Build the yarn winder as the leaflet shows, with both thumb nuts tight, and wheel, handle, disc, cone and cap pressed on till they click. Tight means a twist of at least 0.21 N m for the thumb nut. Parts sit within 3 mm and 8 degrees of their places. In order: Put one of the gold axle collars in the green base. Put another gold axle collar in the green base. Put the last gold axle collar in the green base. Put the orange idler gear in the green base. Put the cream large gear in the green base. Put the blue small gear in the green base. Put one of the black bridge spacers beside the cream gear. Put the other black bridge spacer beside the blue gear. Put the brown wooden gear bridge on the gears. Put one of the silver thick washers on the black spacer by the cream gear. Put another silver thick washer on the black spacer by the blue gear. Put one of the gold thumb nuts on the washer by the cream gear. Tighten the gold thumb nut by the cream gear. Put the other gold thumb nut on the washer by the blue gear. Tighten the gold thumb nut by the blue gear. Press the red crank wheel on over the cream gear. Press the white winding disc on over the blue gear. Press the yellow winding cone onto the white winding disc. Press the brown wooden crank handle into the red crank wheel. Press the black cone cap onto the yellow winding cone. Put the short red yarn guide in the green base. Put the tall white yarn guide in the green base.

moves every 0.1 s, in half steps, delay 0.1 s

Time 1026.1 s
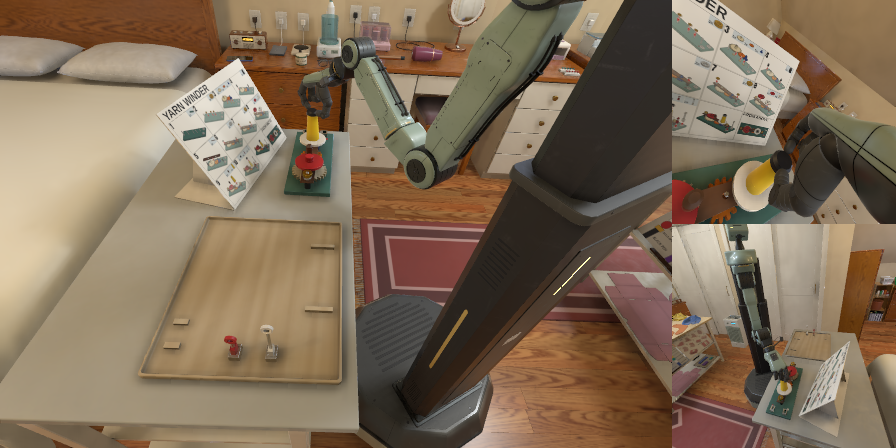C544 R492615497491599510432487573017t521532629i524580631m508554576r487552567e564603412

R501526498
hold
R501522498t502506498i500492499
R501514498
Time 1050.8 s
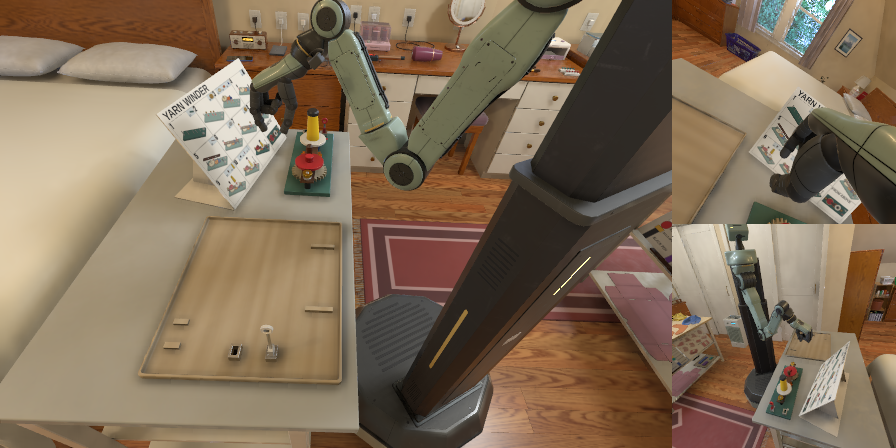C544 R470593432497600491401498513016t519531648i520581650m508552589r487549580e551601408

R499500492
R494500456
R491502417
R492504397
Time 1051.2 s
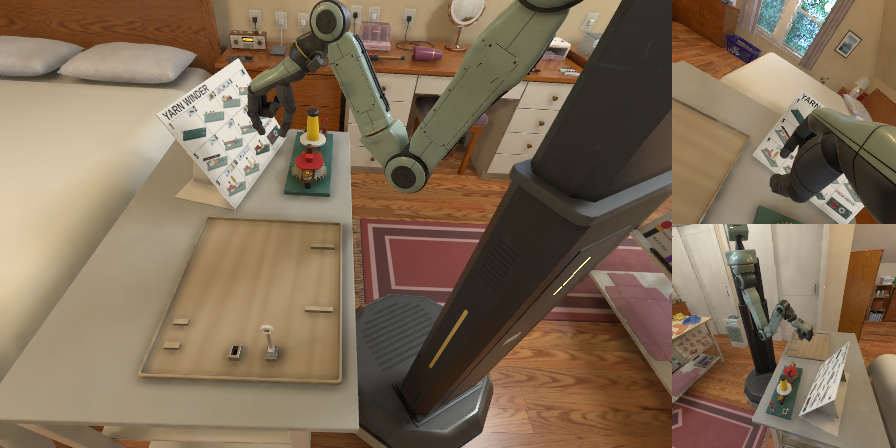C544 R469593425497600491401498513016t519531648i520581650m508552589r487549580e551602406

R493504393
R494506397498498499500
R498508399498498499500
R499510398
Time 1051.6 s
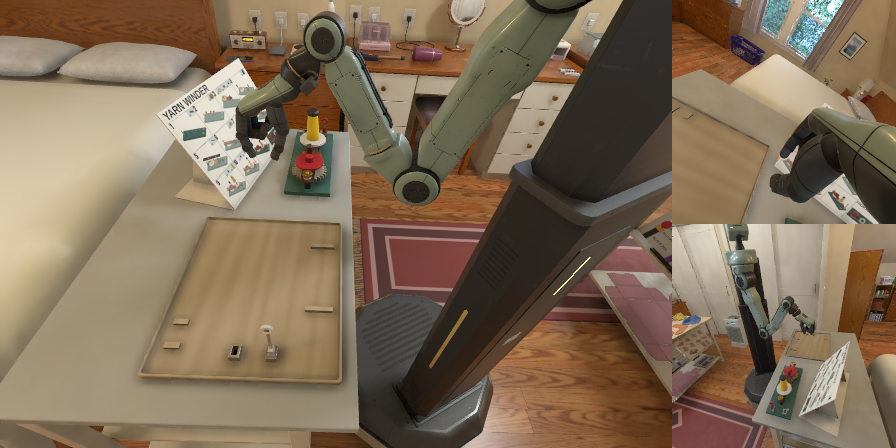C544 R468595402498600492401499513016t519531648i520581650m508552589r487549580e554603397

R501510395
R506512396
R506514399
R507518400
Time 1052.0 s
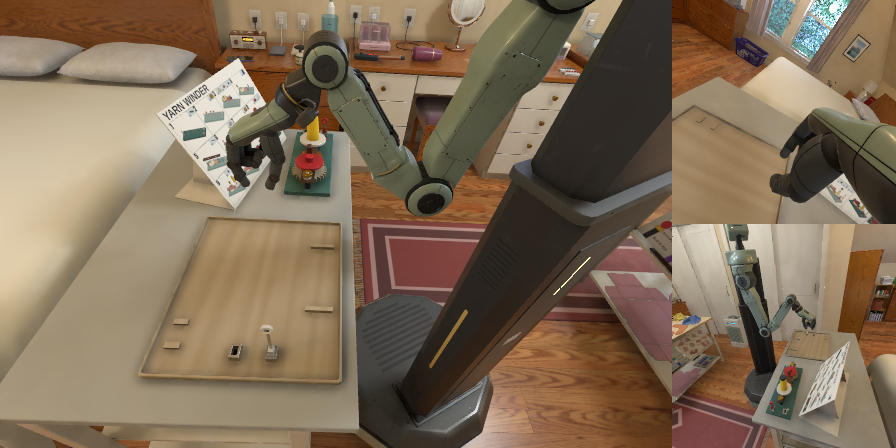C544 R468597379498600492401499513016t519531648i520581650m508552589r487549580e557604390

R510518400498498499500
R513520399
R513522399
R516526402
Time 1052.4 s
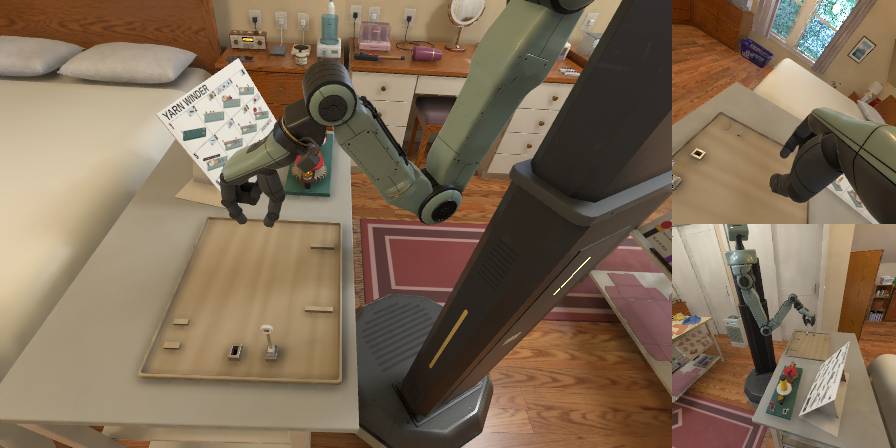C544 R471601356498600492401499512016t519531648i520581650m508552589r487549580e559605384

R518530403
R519534404498500499500
R520538407
R522546414
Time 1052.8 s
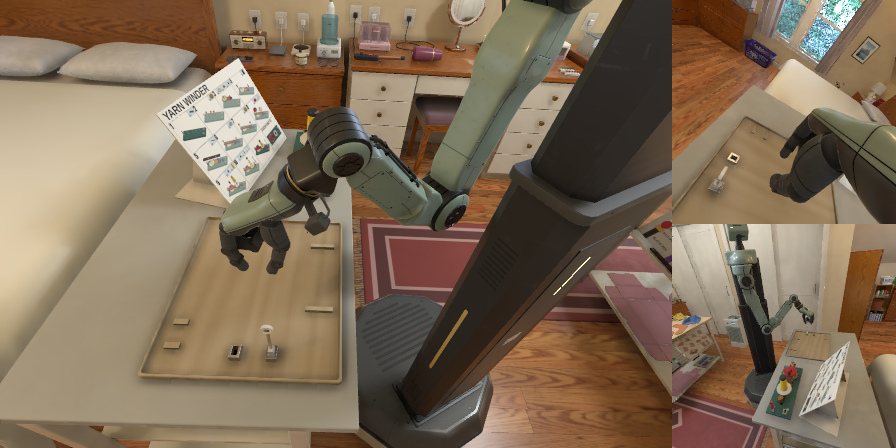C544 R474608334499600492401499512016t519531648i520581650m508552589r487549580e561605379

R520554423
R516560443
R511564465
R506566484
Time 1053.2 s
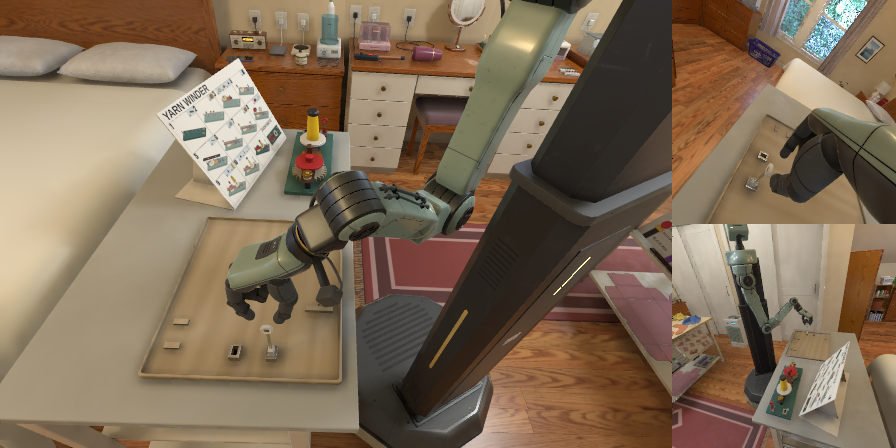C544 R478621319499600492401500512016t519531648i520581650m508552589r487549580e564605376

R501564496
R502554501
R500538503
R499518502
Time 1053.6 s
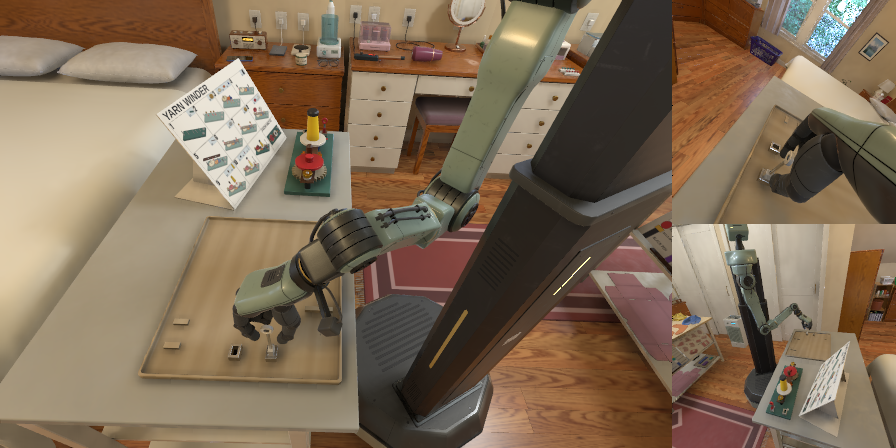C544 R479634318499600492401500512016t519531648i520581650m508552589r487549580e568606379

hold
R500500500
hold
R500502500
R500510500
R502522501
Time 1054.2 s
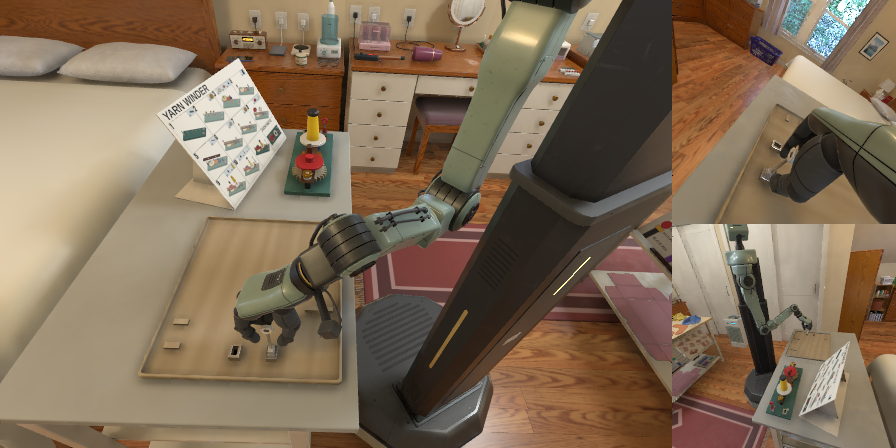C544 R479635318499600492401500512016t519531648i520581650m508552589r487549580e569606380

R502532501
R500536500
R500530500
R500522500
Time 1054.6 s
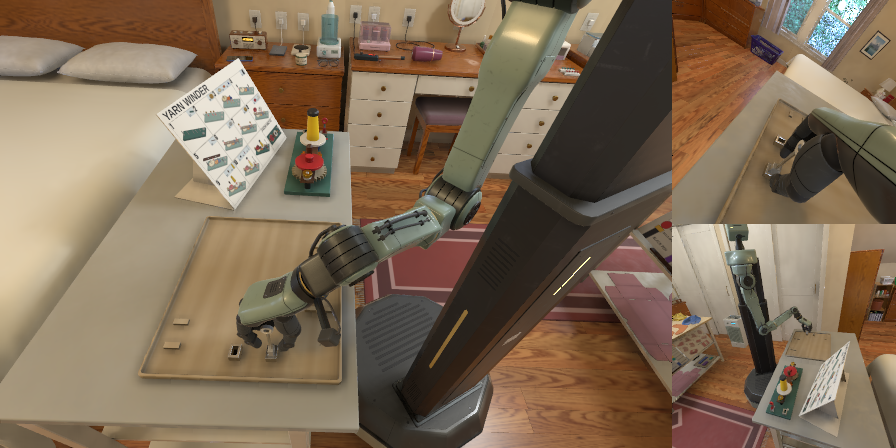C544 R479642318499600492401500512016t519531648i520581650m508552589r487549580e570606382

hold
hold
R502500501
Rt500503500i500496500
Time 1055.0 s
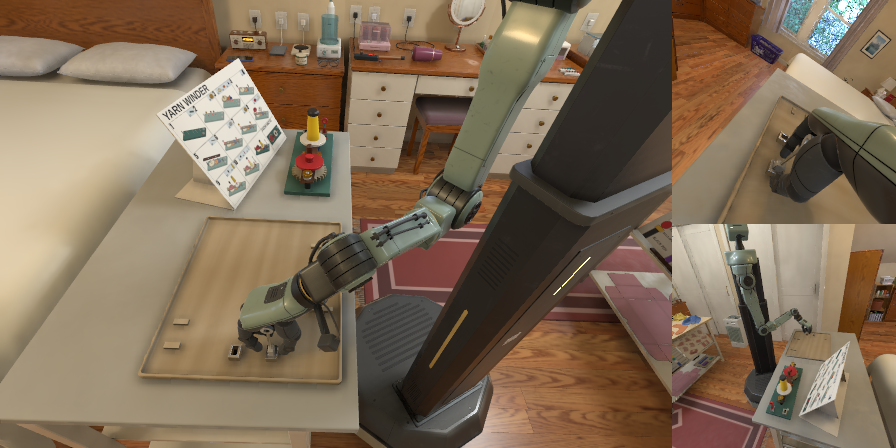C544 R479645318499600492401500512016t519531648i520581650m508552589r487549580e571606382

R500500500t500504500i500495500
Ri500494500
Rt500504500i500494500
Ri500494500
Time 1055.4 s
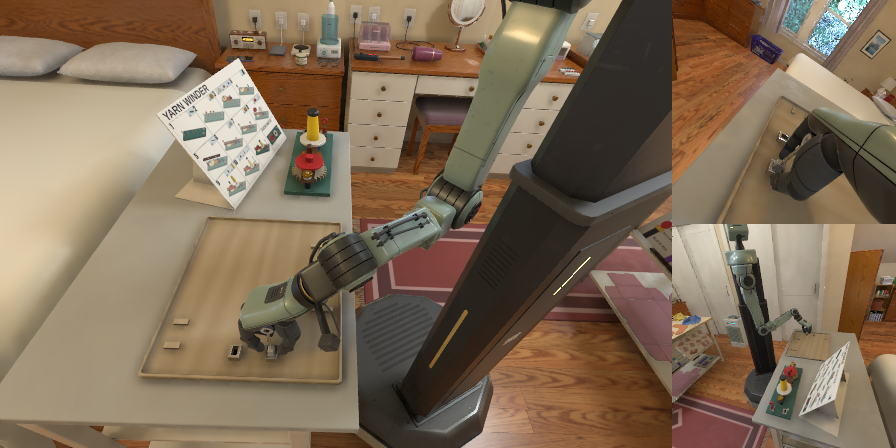C544 R479645318499600492401500512011t519535648i521577650m508552589r487549580e571606382

Rt500503500i501494500
Rt500503500i501494500
Rt500504500i501494500
Rt500504500i501494500
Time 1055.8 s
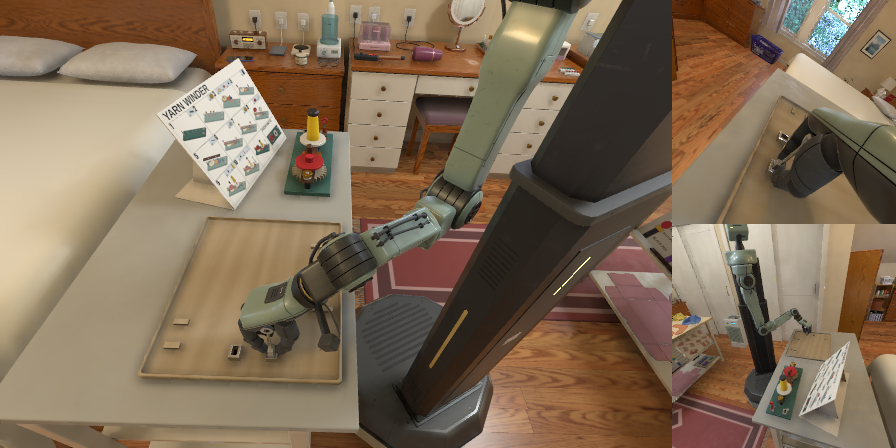C544 R479645318499600492401500512004t519538648i522570651m507552589r487549580e571606382

Rt500504500i500497500
Rt500501500i500499499
Rt500504499i501493498m500500499r500500499
Rt501508497i502488496m501500497r500500496
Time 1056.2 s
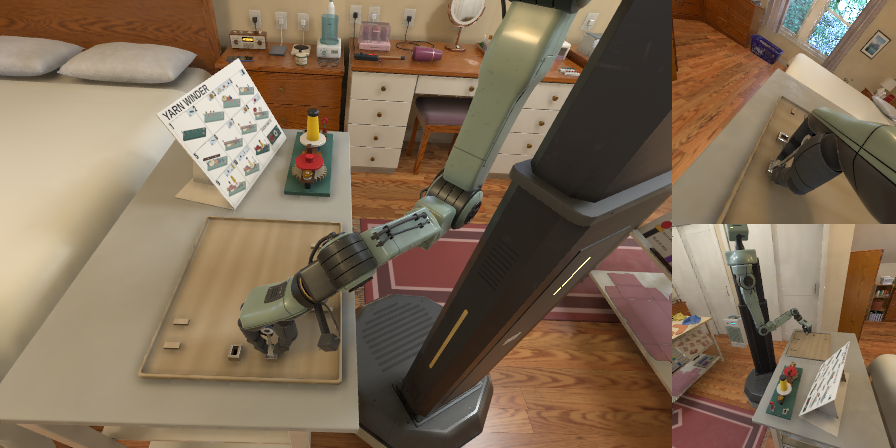C544 R479645318499600491401500512000t519541649i522567651m507552589r487549580e571606382

Rt501512496i502484495m501500496
R500498500m500500496r500500496
R500492500t501512497i503485495m500500496r500500497
R501484498m500500496r500500497
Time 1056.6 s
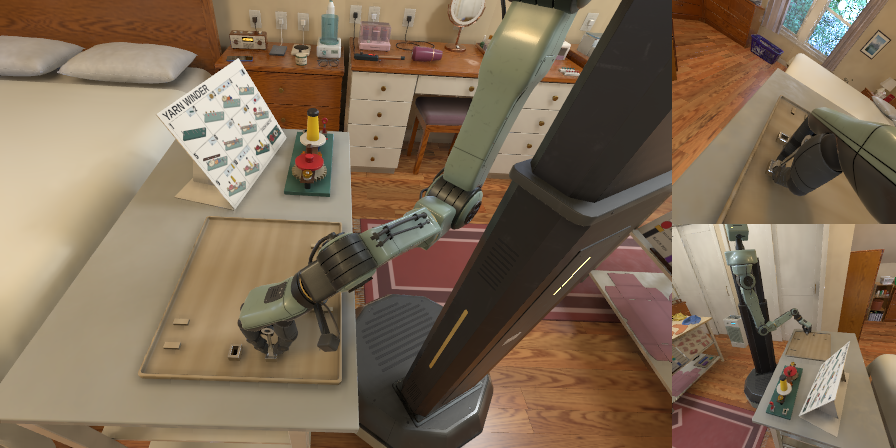C544 R479645318499600492401500512000t519542648i522566651m508552586r487549576e571606382

R503480500m500500496r500500497
R502478501t501512496m500500496r500501497
R500474500
R500478500m500500496r500501497
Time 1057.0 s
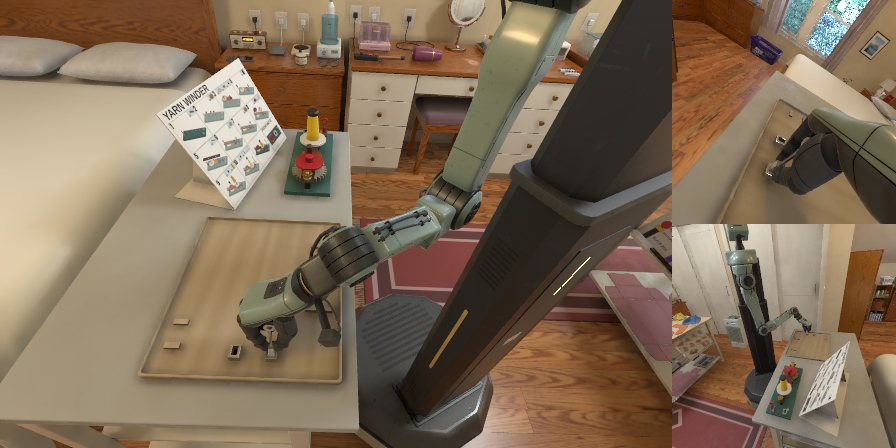C544 R479641318498600491401499512000t519542649i523565651m508552581r487549572e570606382

R500488500
Rt502512496i501486495m500501497r500501497
hold
hold
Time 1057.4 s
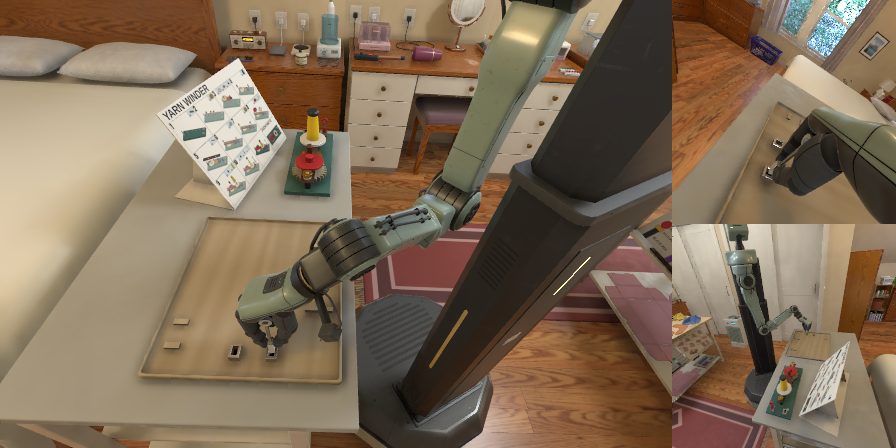C544 R479638318499600492401500512000t519542648i523565651m508553577r487550569e569606381

R494492516
R488486534501500498500
R479486553
R474486569501500498500
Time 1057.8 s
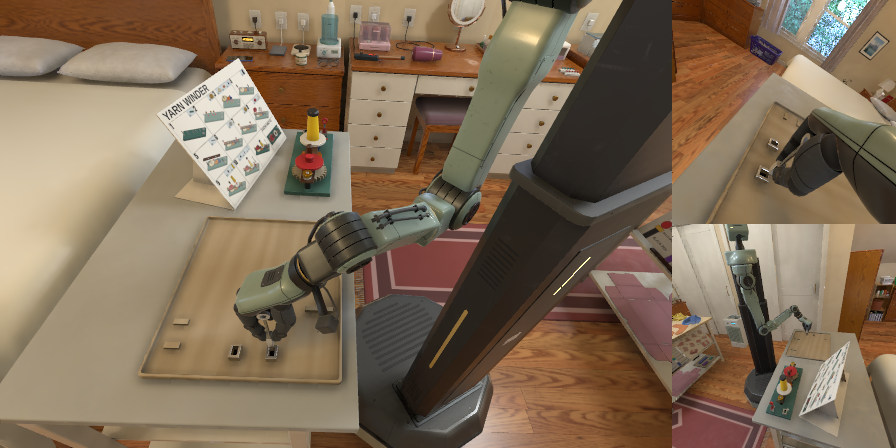C544 R478636322499600492401500512000t519541648i522565651m508553576r487551568e570606382

R471486585503502497500
R469486597503502497500
R468488601503500497500
R471490601504500498500
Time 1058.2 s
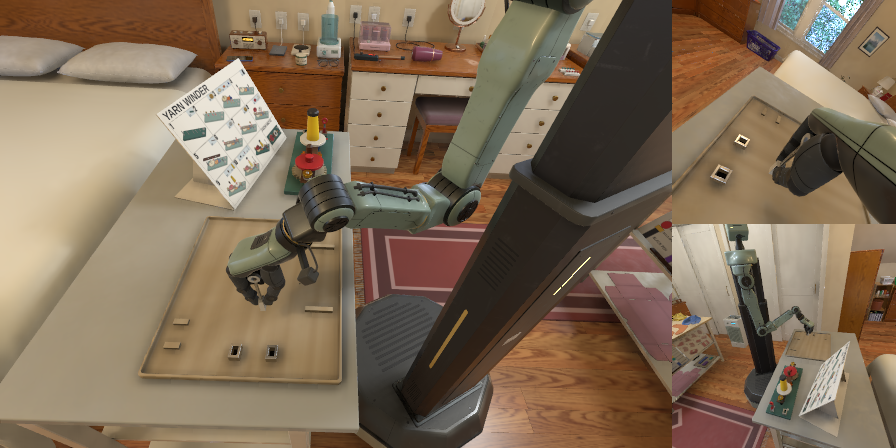C544 R471633340501600493401502513000t519541648i522565651m508553576r487551568e570606385

R473490602504502498500
R476490602505502497500
R477490603505500497500
R479490604504500498500
